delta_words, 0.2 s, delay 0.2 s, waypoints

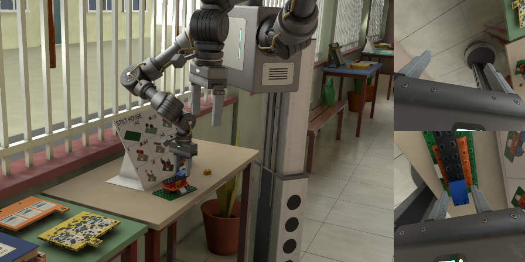R -32 648 1796, 0 100 0, -77 0 64, 46. L 31 259 1114, 0 100 0, -39 0 92, 110. Base. Camera 725, 1 26 97, 100 -4 0

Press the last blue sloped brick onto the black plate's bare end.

R right 23 up 37 away 53 ccw 1 open 8 L right 0 B500500500
